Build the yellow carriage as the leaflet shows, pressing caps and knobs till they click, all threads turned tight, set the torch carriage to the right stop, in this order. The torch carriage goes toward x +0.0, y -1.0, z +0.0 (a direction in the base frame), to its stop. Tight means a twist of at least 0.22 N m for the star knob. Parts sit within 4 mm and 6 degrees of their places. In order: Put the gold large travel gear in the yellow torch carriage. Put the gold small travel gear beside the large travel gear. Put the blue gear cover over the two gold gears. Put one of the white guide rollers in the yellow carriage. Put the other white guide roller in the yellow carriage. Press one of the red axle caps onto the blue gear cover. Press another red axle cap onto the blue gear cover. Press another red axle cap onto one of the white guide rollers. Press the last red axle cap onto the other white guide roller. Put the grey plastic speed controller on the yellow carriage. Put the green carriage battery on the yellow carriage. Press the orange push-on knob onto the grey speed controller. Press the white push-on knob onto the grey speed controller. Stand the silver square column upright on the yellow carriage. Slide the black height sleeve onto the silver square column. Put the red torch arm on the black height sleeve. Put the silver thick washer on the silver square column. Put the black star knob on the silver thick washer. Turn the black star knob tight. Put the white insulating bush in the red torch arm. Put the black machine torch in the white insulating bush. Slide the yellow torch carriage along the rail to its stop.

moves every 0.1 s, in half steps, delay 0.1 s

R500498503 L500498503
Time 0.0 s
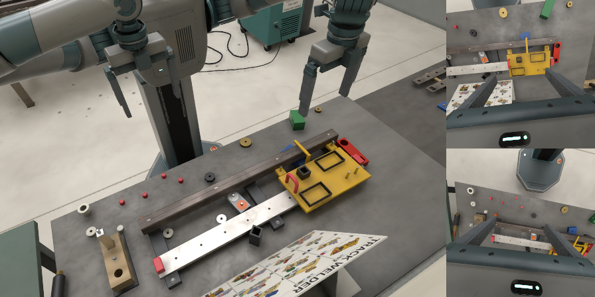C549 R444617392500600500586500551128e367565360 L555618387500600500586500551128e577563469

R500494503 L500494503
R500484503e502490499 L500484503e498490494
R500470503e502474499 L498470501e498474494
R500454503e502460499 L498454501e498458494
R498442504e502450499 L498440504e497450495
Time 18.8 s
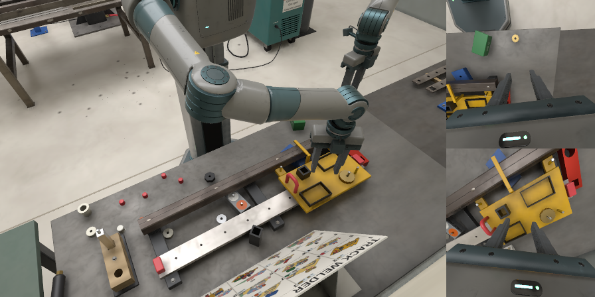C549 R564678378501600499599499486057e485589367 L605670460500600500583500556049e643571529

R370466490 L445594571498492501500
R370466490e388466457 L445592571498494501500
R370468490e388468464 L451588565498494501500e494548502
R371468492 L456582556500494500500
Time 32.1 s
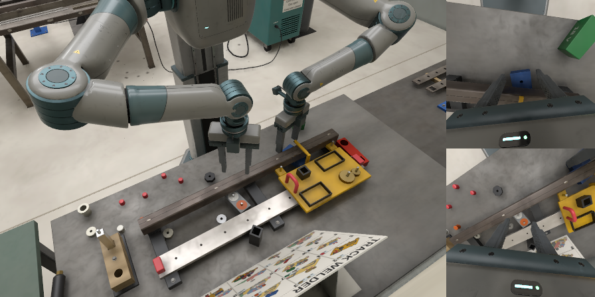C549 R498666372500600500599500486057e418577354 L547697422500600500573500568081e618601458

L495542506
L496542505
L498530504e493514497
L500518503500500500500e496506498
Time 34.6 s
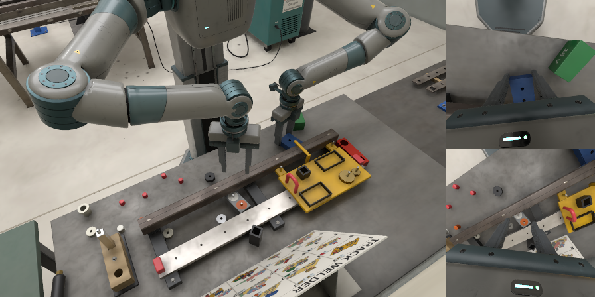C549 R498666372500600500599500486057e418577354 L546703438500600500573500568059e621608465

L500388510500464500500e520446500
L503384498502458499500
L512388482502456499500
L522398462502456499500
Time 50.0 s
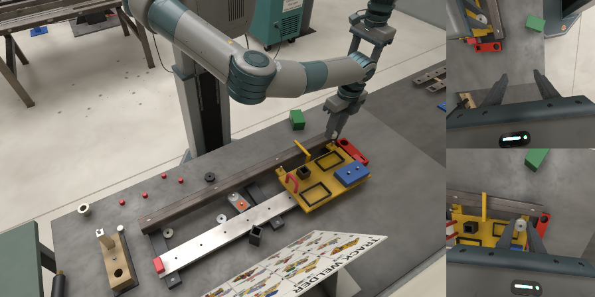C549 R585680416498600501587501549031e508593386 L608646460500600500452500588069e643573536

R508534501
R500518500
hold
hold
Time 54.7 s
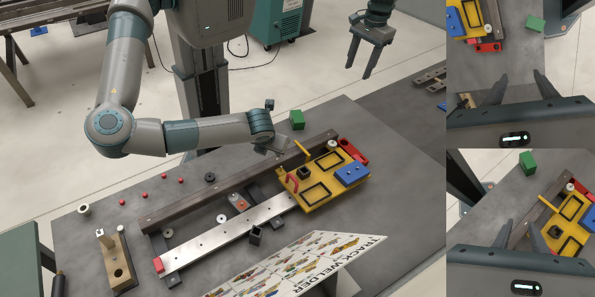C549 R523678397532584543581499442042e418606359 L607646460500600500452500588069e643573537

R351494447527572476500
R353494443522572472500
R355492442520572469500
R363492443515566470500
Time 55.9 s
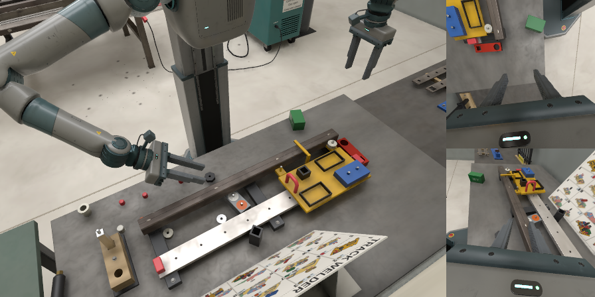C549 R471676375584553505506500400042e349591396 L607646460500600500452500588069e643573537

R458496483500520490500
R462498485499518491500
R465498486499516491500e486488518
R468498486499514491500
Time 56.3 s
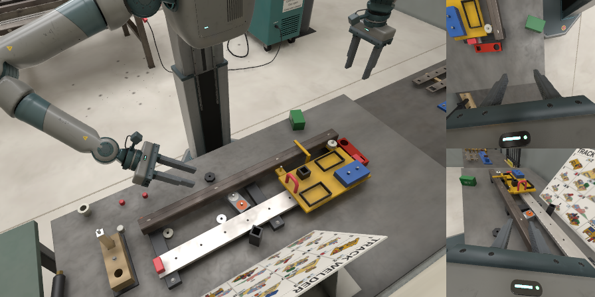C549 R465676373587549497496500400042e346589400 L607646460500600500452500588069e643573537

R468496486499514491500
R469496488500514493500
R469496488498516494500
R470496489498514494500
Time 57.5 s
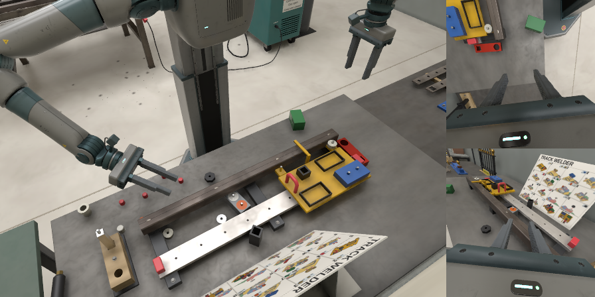C549 R449675365589538473471500404042e339587410 L607646460500600500452500588069e643573537

R470496489498514494500e483518542
R470496489497514495500e482522547
R470496489497512495500e485524545
R469496488495512493500
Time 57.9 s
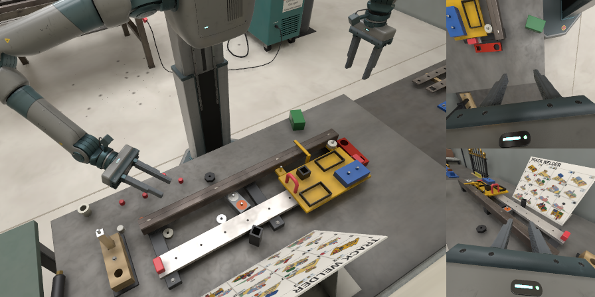C549 R444675363587535466464500407042e337589416 L607646460500600500452500588069e643573537

R469496488497514492500
R470496489498514494500
R442494478495526489500
R398492457489544481500e481564624
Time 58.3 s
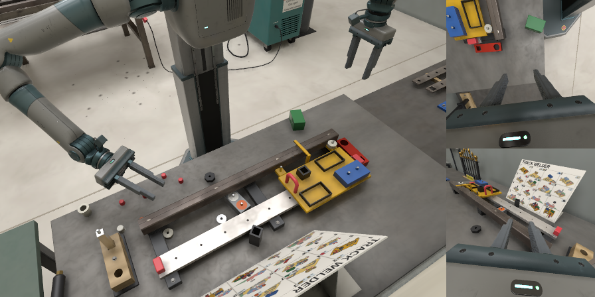C549 R439675360586531459457500410042e334592424 L607646460500600500452500588069e643573537

R355492442481562474500e489596670
R334490437476570473500e509618685
R336492440475568476500e536636681
R353496446476562480500e560644663
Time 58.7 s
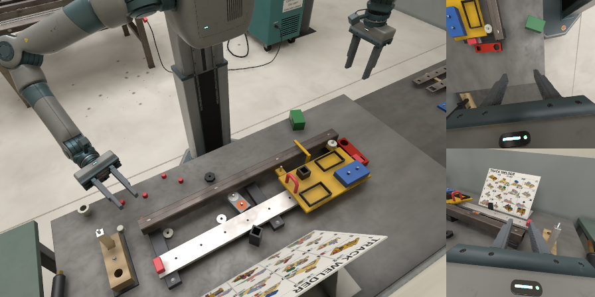C549 R412673349567512426426499433042e333611455 L607646460500600500452500588069e643573537

R388508460480550485500e572636625
R427524474486534490500e570612580
R463528487494520495500e551576544
R484520494
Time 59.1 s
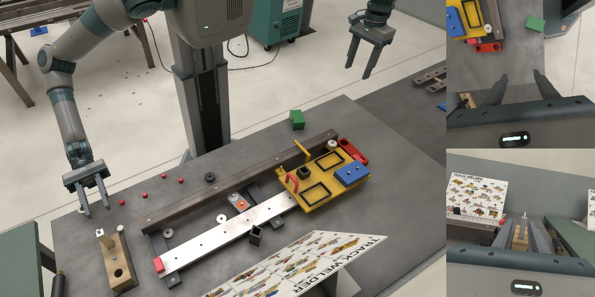C549 R397676344549501413413500451042e344630471 L607646460500600500452500588069e643573536

hold
hold
hold
hold
hold
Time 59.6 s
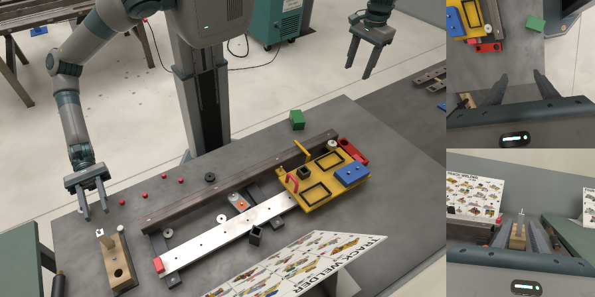C549 R396677343547501412412500453042e345632472 L607646460500600500452500588069e643573536

hold
R501498502
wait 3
R504498492
R509500479e513520488
R518498460e522534479
R524498448498502501500e529544472
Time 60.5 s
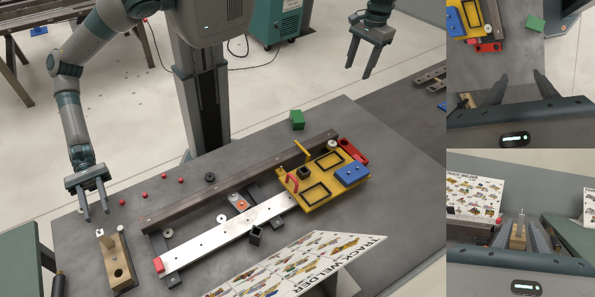C549 R398677341547501412412500453042e347635470 L607646460500600500452500588069e643573536

R528498443e533546467
R528498446e533542467
R523498457e528534470
R517498466e520526476
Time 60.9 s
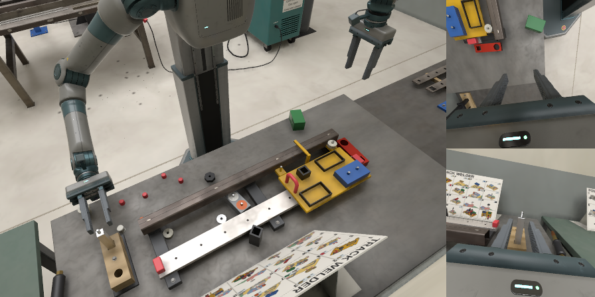C549 R402677331546500411411499454042e352642465 L607646460500600500452500588069e643573536

R512498479
R506498488
hold
hold
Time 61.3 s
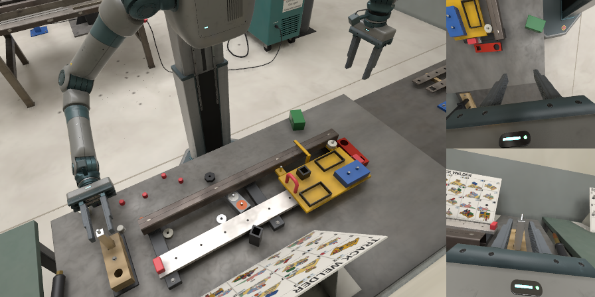C549 R404677327546500411411499454042e354644463 L607646460500600500452500588069e643573537

R500498500499500498500
R500498500499500498460
R500498500500500500460e510508503
R498498501500500500468e508508504
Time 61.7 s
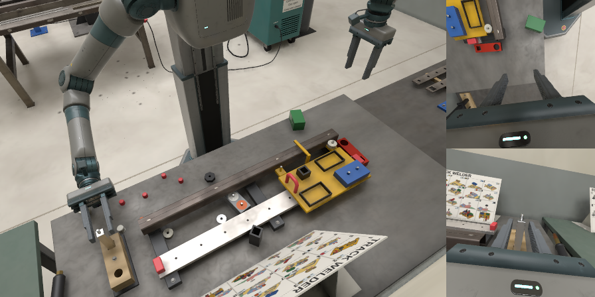C549 R405677327546500411411500454019e355644463 L607646460500600500452500588069e643573537

Re508506504
hold
hold
hold
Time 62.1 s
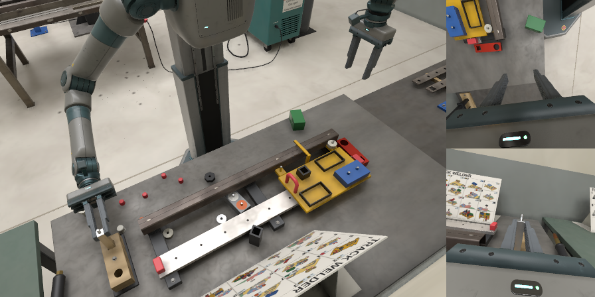C549 R404677327546500411411500454019e355645463 L607646460500600500452500588069e643573537

hold
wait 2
Re513516508
Re524524513
Re532530517
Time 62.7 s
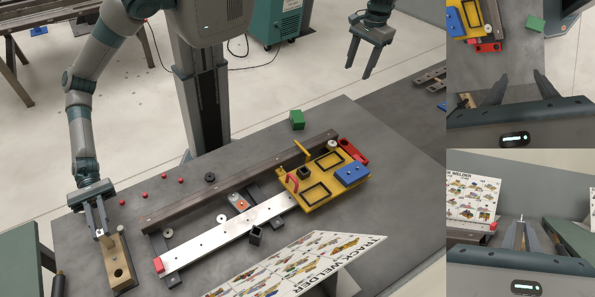C549 R404677327546500411411500454019e357647464 L607646460500600500452500588069e643573536

Re533530516
Re532530514
Re532530514
Re534530513
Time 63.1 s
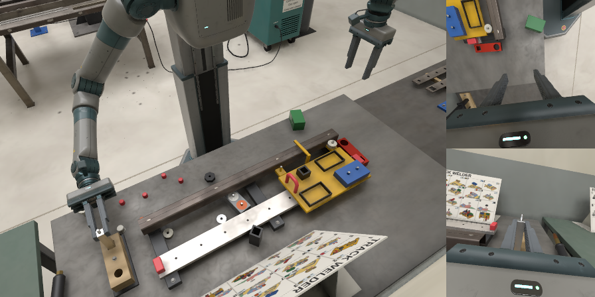C549 R404677327546500411411500454019e361650466 L607646460500600500452500588069e643573536

Re538530512
Re540530511
Re544530510
Re546532509
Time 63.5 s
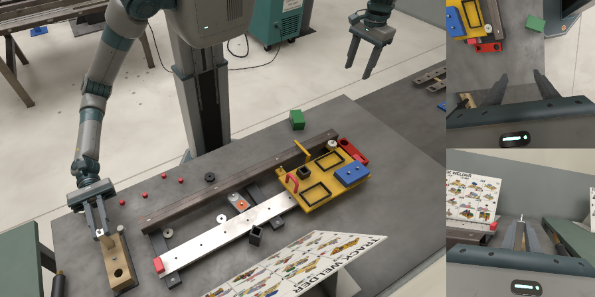C549 R404677327546500411411500454019e367655469 L607646460500600500452500588069e643573537

Re550534508
Re553536506
Re560536504
R501490502e547528503
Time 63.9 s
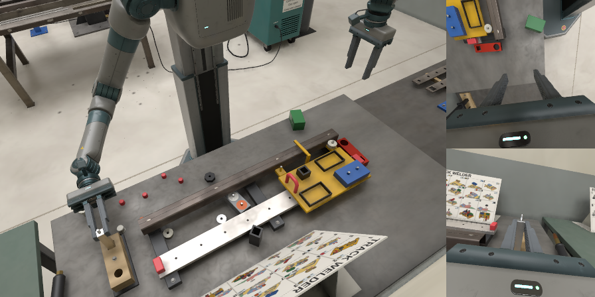C549 R404677327546500411411500454019e375661470 L607646460500600500452500588069e643573537

R500476503
R498452501
R498430501500498500500
R506422508505484504500
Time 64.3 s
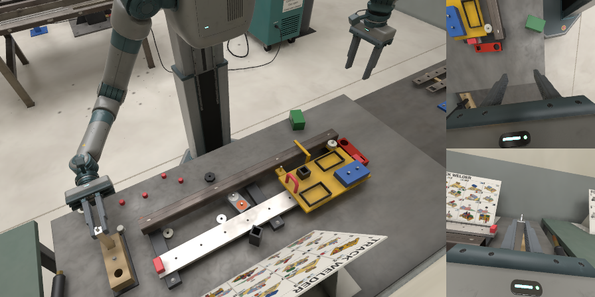C549 R405673327546500411411500454019e379663471 L607646460500600500452500588069e643573536

R515436521515462511500
R526462536523444518500
R533490550526432523500
R537510559526428526500
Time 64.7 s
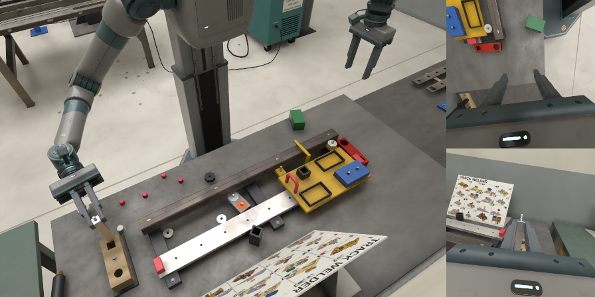C549 R407663331564512424424499435019e359649467 L607646460500600500452500588069e643573537

R538520566523428528500
R534522569519428530500
R531524571516428533500
R527522569513428535500
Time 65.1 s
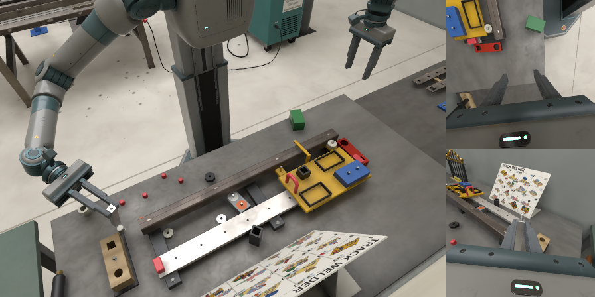C549 R414667341585532459457499410019e344631454 L607646460500600500452500588069e643573536

R526522570510428537500
R522522568505428538500
R519522568501428539500e490414389
R518522566497428537500e498416391
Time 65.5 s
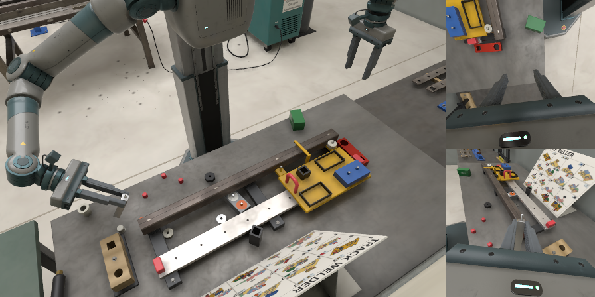C549 R419671353585552498498499400019e339617436 L607646460500600500452500588069e643573537

R515520566492428537500
R514520564488428535500
R513518562486428535500
R509518557482428533500
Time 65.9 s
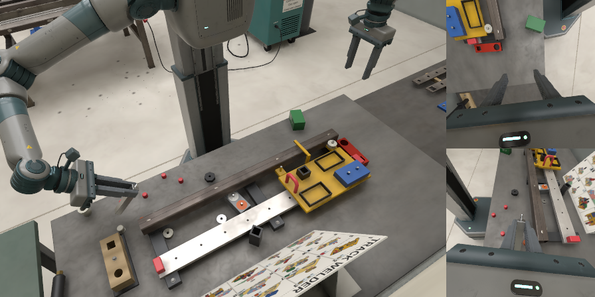C549 R422675364566570528540499408019e339604419 L607646460500600500452500588069e643573537

R508518556479428530500
R507520551475430527500
R509522547473430524500
R510524545469430522500
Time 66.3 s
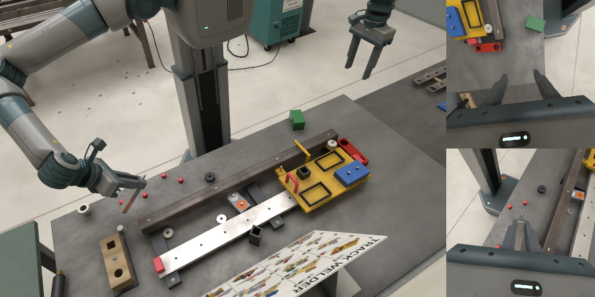C549 R423679373537584540574499433019e343595406 L607646459500600500452500588069e643573537

R511528539468430518500
R510532535467430516500
R511538529465430513500
R510542525464430508500
